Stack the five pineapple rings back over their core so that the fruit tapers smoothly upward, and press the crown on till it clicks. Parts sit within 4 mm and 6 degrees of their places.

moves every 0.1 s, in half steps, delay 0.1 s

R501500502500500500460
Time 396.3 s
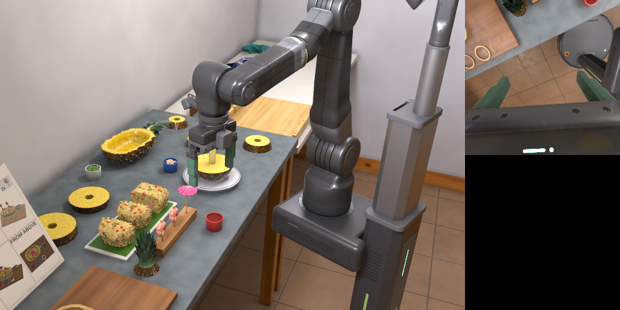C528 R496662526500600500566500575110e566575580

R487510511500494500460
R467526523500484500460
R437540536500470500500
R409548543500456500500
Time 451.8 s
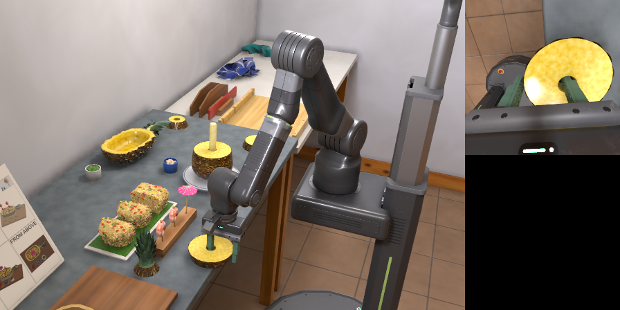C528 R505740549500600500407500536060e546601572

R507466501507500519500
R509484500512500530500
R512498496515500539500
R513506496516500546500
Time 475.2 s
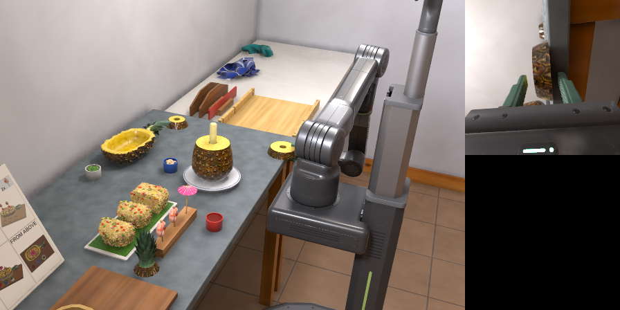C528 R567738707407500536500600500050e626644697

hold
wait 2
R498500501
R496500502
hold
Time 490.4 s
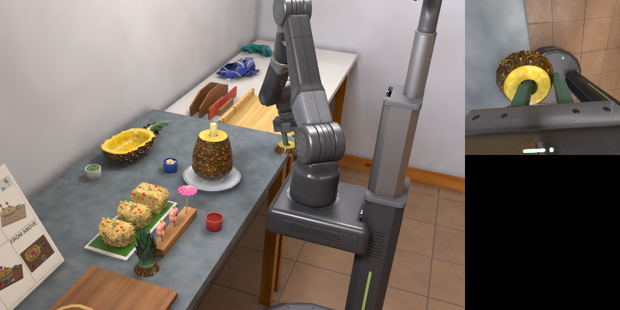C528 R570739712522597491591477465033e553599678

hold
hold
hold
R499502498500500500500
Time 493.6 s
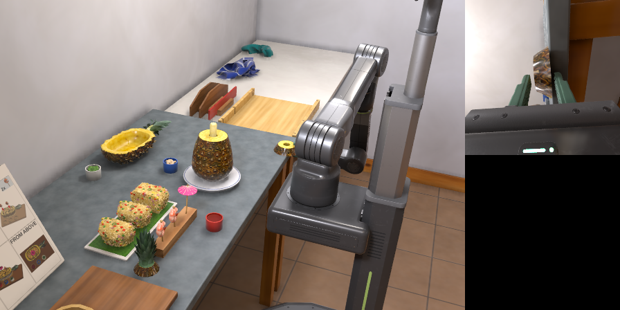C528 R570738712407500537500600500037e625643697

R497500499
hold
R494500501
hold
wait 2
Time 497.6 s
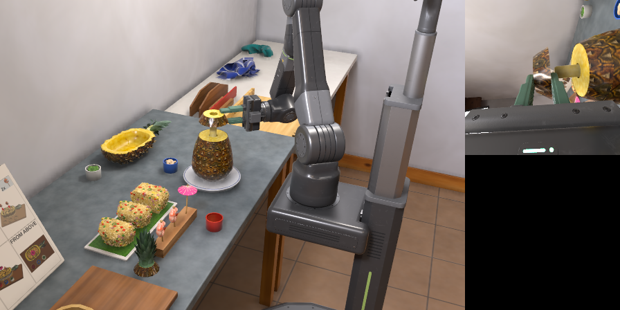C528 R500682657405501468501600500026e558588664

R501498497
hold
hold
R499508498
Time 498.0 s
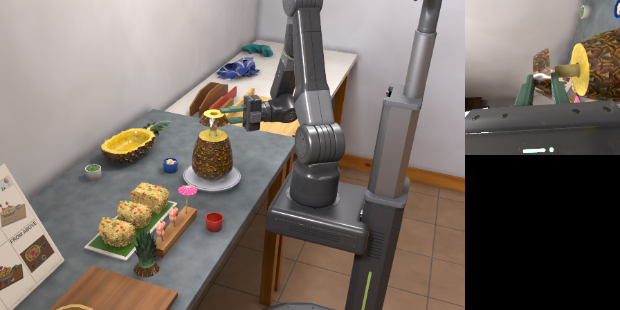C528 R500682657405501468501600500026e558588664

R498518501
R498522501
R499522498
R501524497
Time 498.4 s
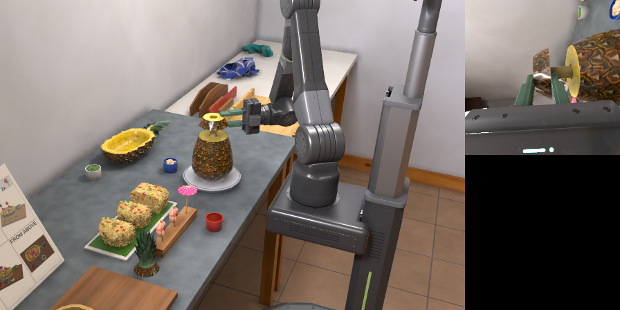C528 R500686657405500468501600500026e557591668

R501522497
R501514497
hold
hold
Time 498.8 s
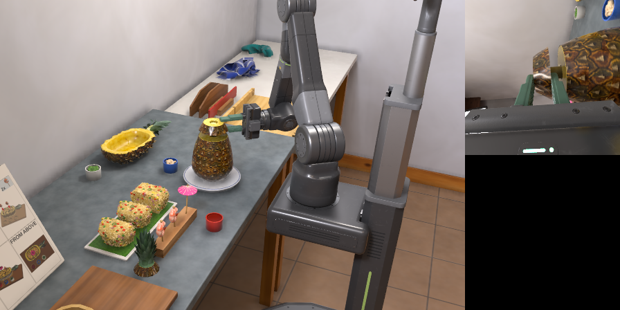C528 R500690657405501468501600500026e555595674

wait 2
R499498498501500502515
R499498498501500502506
hold
R501500497
hold
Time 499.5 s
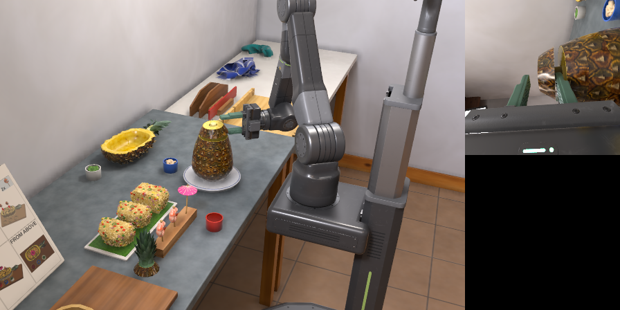C528 R500690657405500468500600500041e555595674

hold
R504498498
R513502503
R525504505
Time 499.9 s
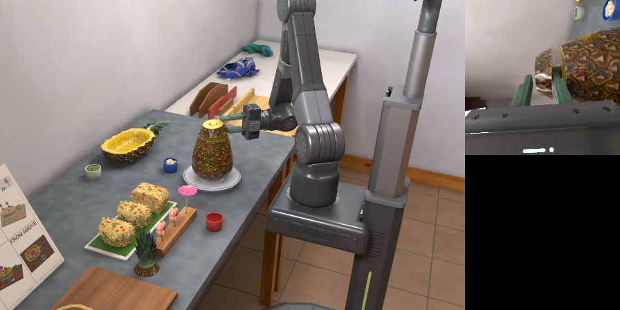C528 R500690657405500468500600500032e555596674

R534506510
R538506510
R537504511
R531500509
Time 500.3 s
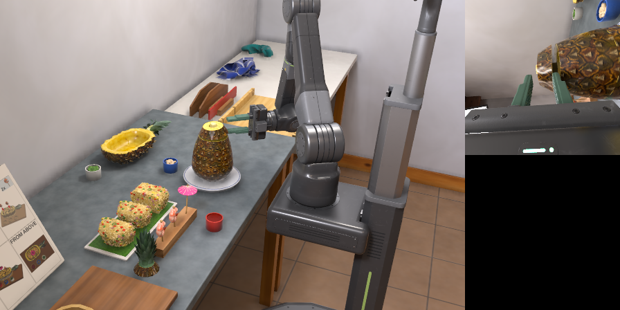C528 R507692659405500468500600500032e560597677

R520500504
hold
hold
hold
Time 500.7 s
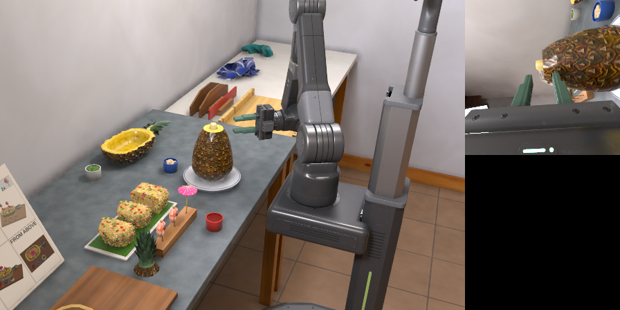C528 R511692661405500468500600500032e564597678

R499498498
R500498496499498498538
R504498476499486494500
R506496450499472489500
R502496423499462485500
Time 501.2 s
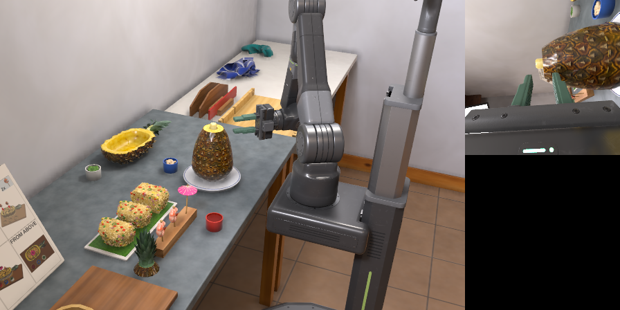C528 R512692658408503462503600500032e562595675

R496498406502454481500
R493500401503452479500
R491498402505452478500
R491498404509452478500
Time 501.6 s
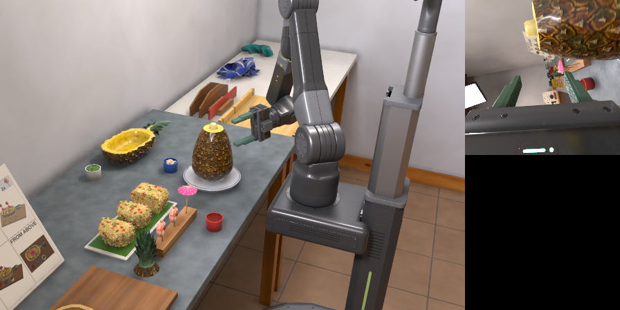C528 R511691638426515434517599504070e551588661

R490498407512452479500
R490498411512454479500
R489498414514454479500
R488498417519456480500
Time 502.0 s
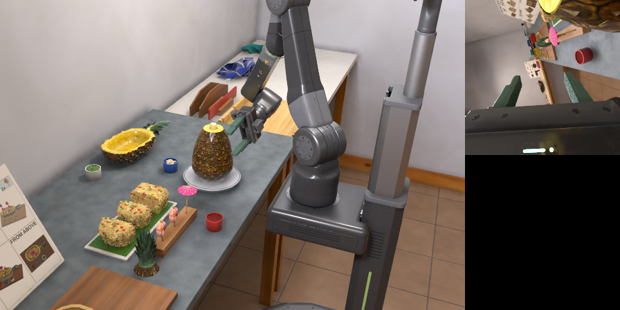C528 R508691619456531415528594519070e544582642

R487498419520456481500
R485498420522456482500
R482498424526456485500
R481498425527458487500
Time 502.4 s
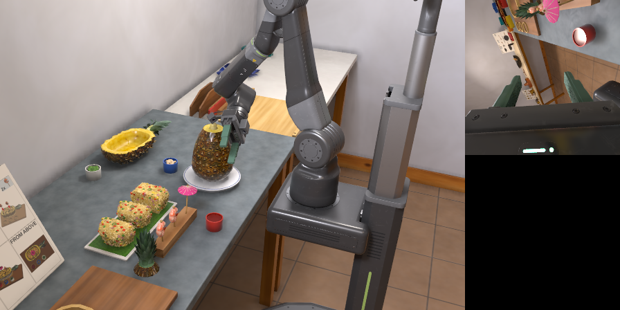C528 R505691602491548413531584544070e543578624

R477500427530458489500
R473502427532458493500
R470502426534460497500
R465504426534460501500
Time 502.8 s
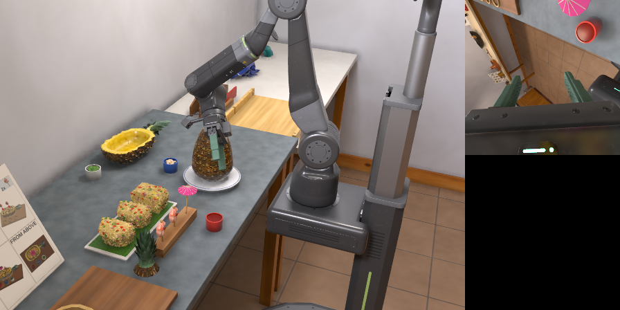C528 R500691588517565426521571567070e542577614

R458506425536460505500
R451510424536460509500
R446512422537460515500
R439514421535460521500
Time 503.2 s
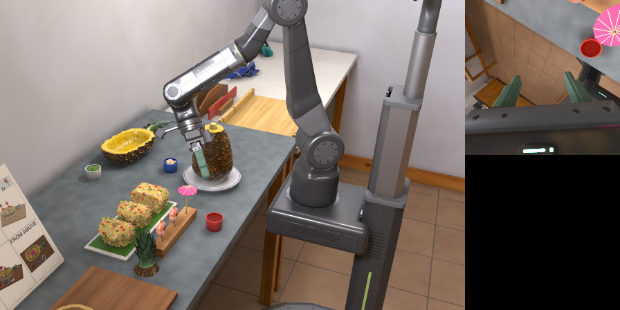C528 R491692572534582454496551586070e538579601

R431518418531460527500
R423526416527462531500
R416530416524464535500
R414536420518466536500
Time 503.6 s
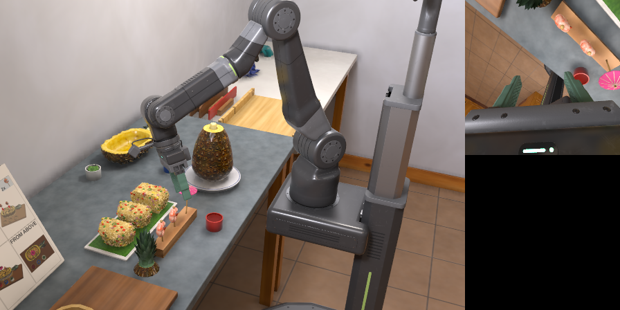C528 R476697554527595485463525589070e530584585

R415538428512470534500
R430536443506476530500
R450528462503482523500
R474514484
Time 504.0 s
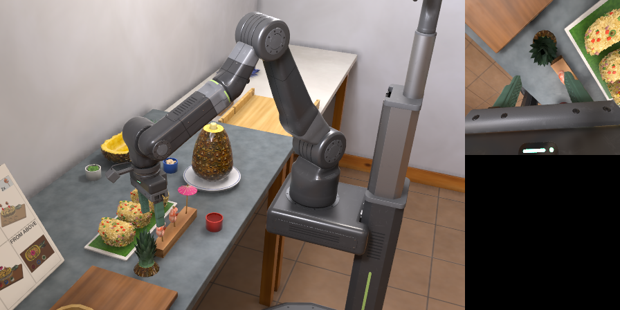C528 R458704538506600500440504580070e524592571

R490504498500498504500
R500500504499500503500
hold
hold
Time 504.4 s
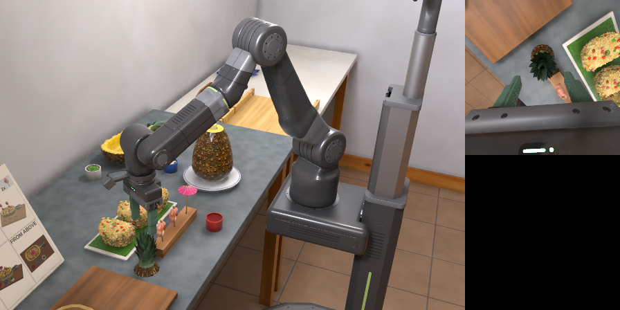C528 R455706536500600500437500578070e523594569

hold
hold
R502498504
R503496505
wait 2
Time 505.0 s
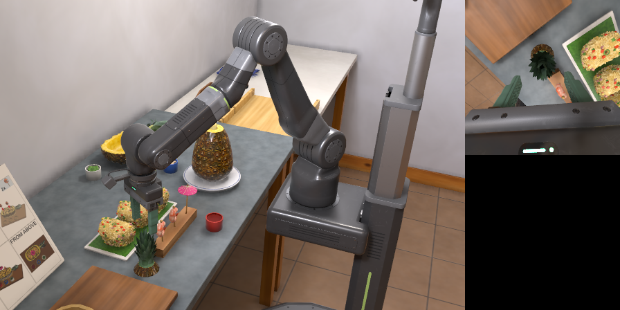C528 R455706537500600500437500578070e523594570

hold
R503522501
R504548500
R504566500
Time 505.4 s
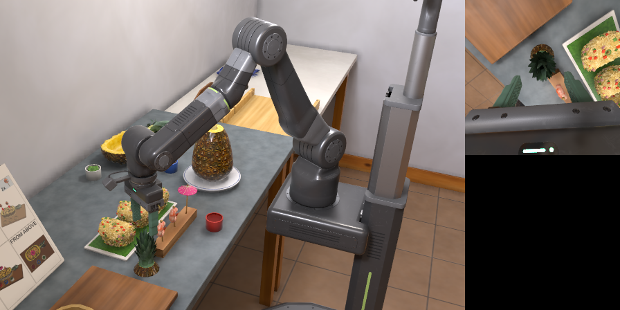C528 R455709537500600500437500578070e522594569

R503568501
R501568502
R501562502
R503550501
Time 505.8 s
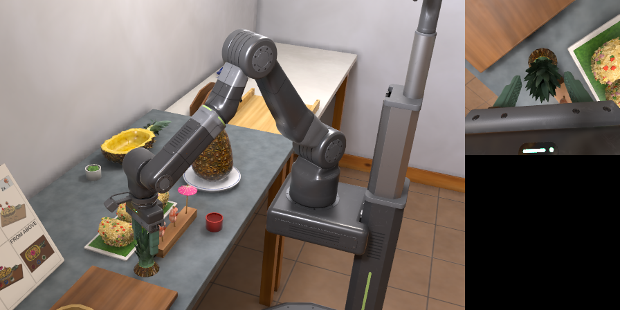C528 R455726536500600500437500578070e515602564

R503536501
R503518501
hold
hold
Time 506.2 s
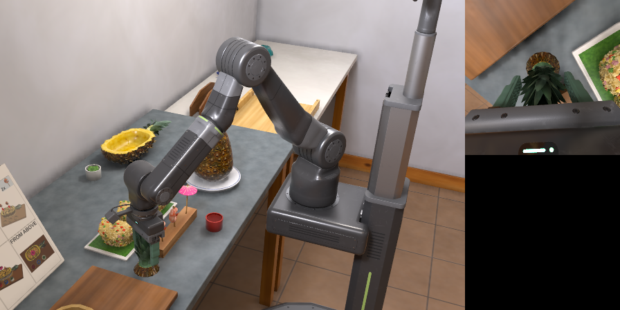C528 R455731536500600500437500578070e513604562

R501498502
hold
R501498502500500500497
R503498501500500500496
R503498501500500500508
R503498501500500500497
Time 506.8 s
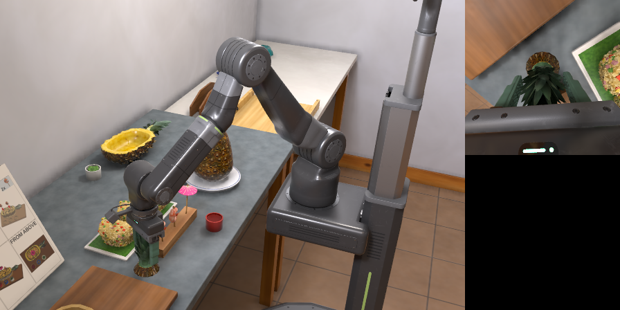C528 R455731536500600500437500578066e513604562

hold
hold
hold
R501500502500500500497
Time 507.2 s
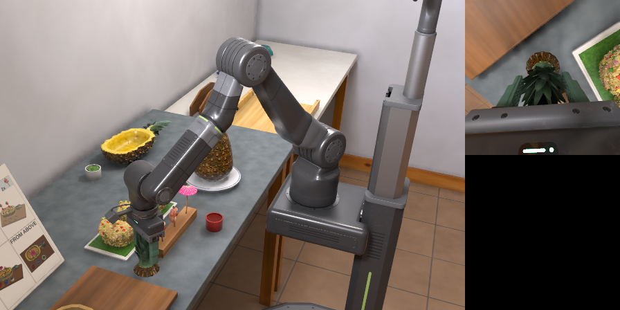C528 R455731536500600500437500578062e513604562

hold
R501498502500500500497
hold
hold
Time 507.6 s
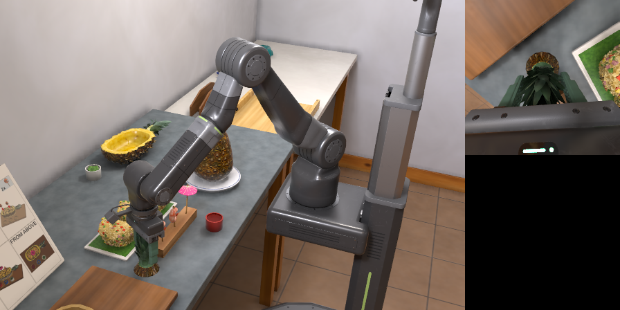C528 R455731537500600500437500578058e513604562

R503492501500500500497
R503480501
R503472501
R503472501
R501480502
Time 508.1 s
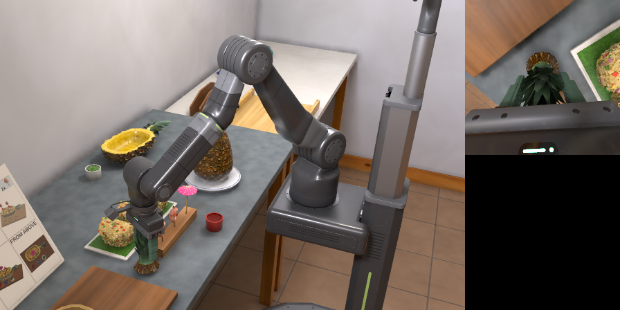C528 R455728537500600500437500578056e514603563

hold
R501496502
hold
hold
R495474507
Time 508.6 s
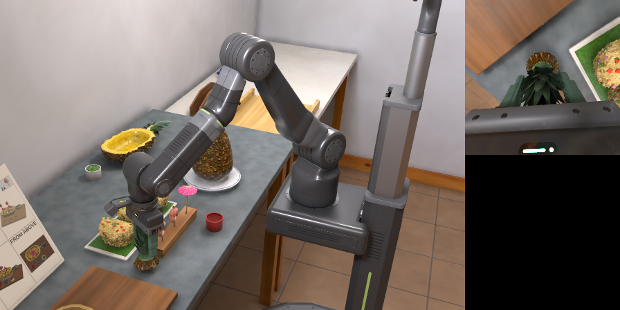C528 R455725537501600500437500578056e515602564

R483446515
R468416529
R456400542
R450392552
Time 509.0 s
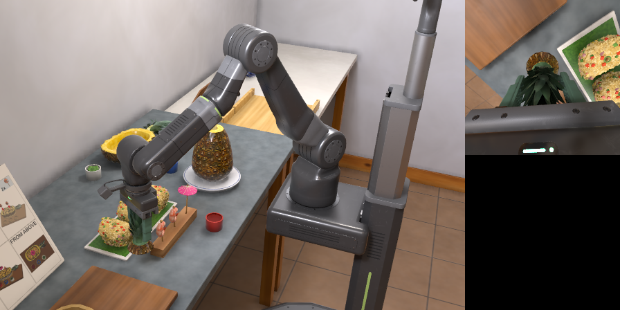C528 R450713541500600500437500578056e517598568

R451392558
R458390563
R469392569
R488394575
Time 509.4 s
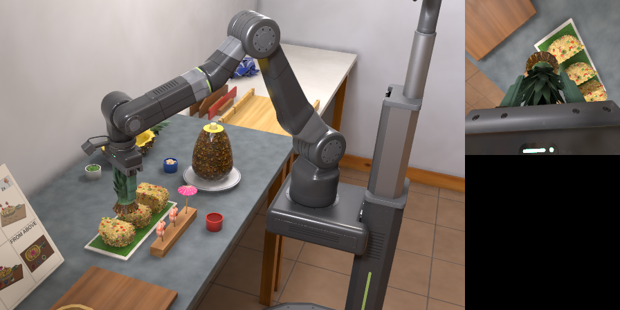C528 R440689553500600500437500578056e519592578

R509400581
R540416585
R570436588
R592460586
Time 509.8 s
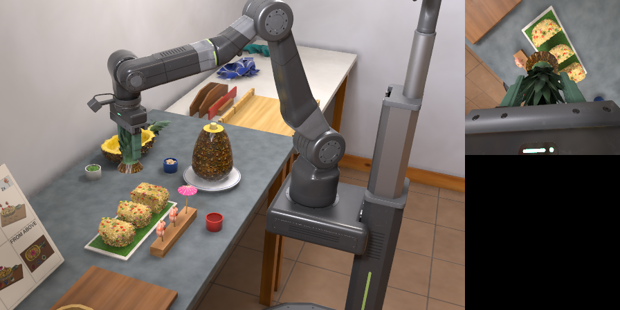C528 R444671571500600500437500578056e528584589

R603482583
R605498582
R603506587
R598510594
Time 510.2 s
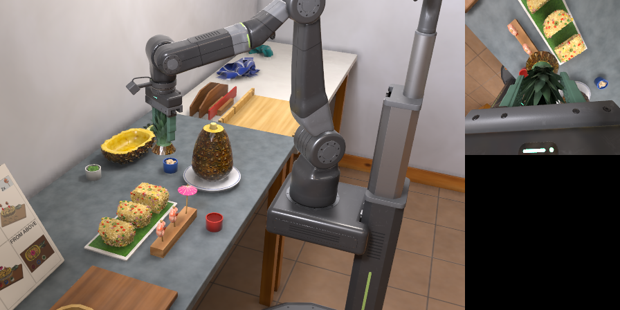C528 R465667588500600500437500578056e548576600

R590514601
R577514607
R564512616
R551510622
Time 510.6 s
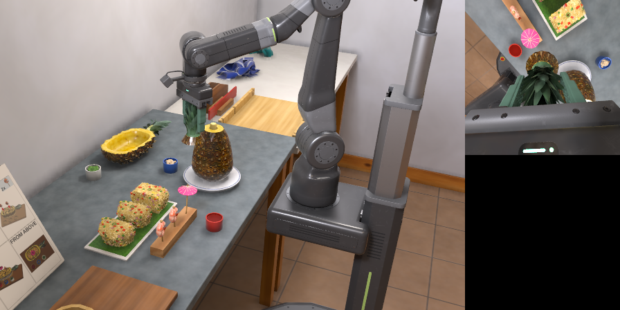C528 R483670610500600500437500578056e566572608

R541510627
R531510630
R524510629
R519512615
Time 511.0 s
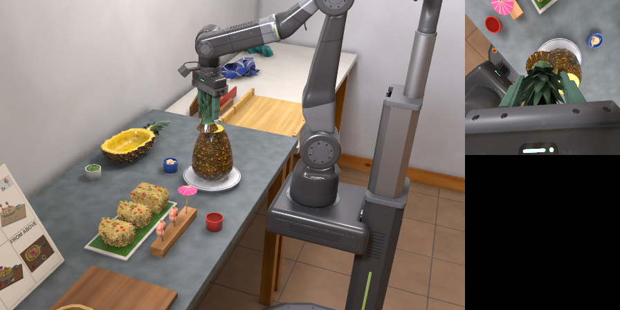C528 R492672636500600499437501578056e570572610

R516514595
R512512565
R508508538
R504504518
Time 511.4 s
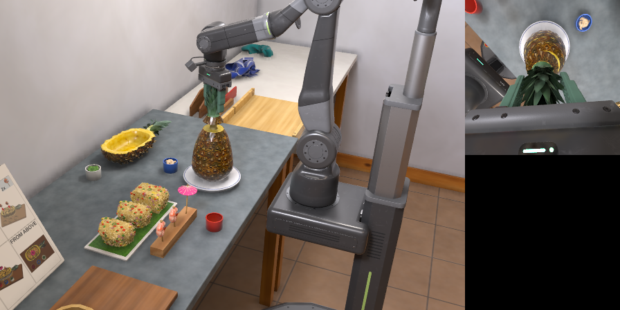C528 R495674654500600499437501578056e566572612

hold
hold
hold
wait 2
R500500496
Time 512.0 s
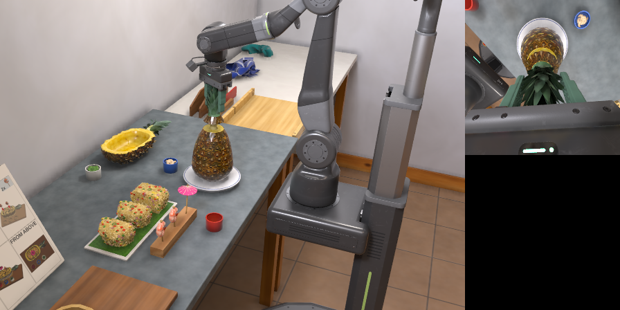C528 R495675655500600500437500578056e565573613

hold
R499500498
hold
hold
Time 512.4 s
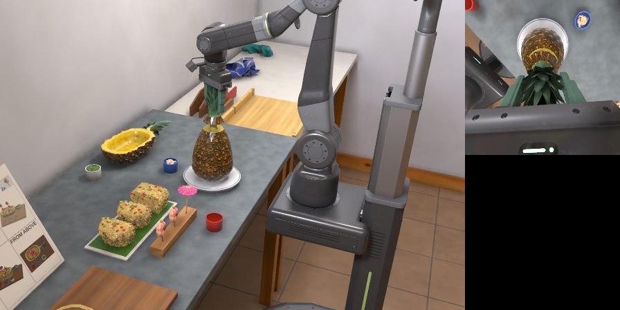C528 R495675655500600500437500578056e565573613

R502508499
R503518501
R501522502
R500520500
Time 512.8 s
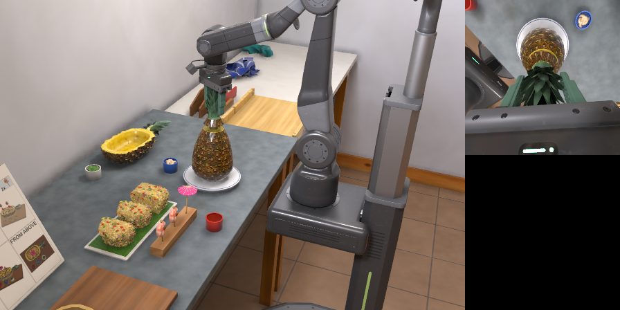C528 R495678655501600500437500578056e564573613

R499518498
R502516499
R502512499
R502510499
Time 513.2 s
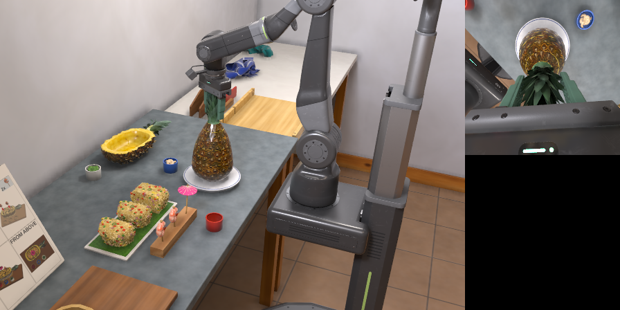C528 R495682655500600500437500578056e561573614

hold
R503506501
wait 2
R503500501
R503496501
R503494501
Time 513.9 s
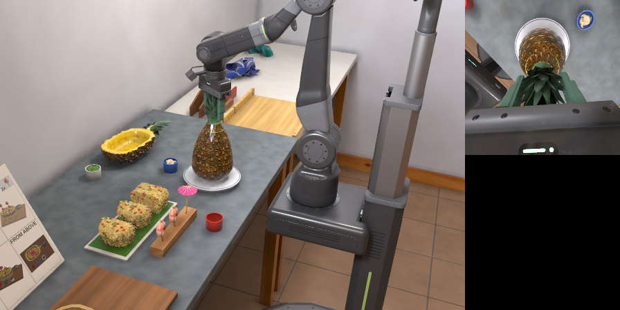C528 R495682655501600500437500578056e561573614

hold
hold
R502496499498500501528
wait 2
R503496501
